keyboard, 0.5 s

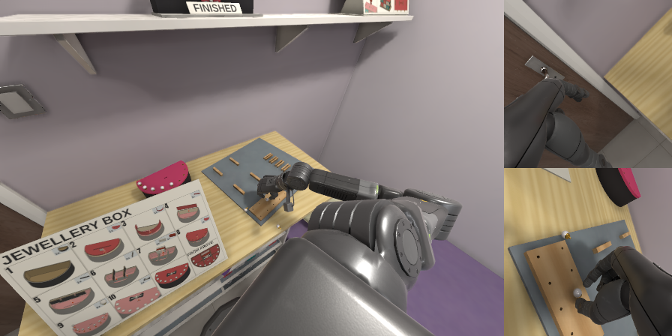R 76 588 427, 10 97 23, -96 3 27, 8, tips 15 30 124, 15 64 125, 7 44 74, -10 40 66, -21 39 60. L -736 347 83, 1 100 -1, 35 -1 -94, 96, tips 15 13 123, 23 -104 125, 6 -106 126, -10 -40 66, -21 -39 59. Base. Head -47 43. Camera 629, 1 70 72, 100 -2 0

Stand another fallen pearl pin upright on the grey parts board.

R> d1 f4 s5 i18 e2 l4
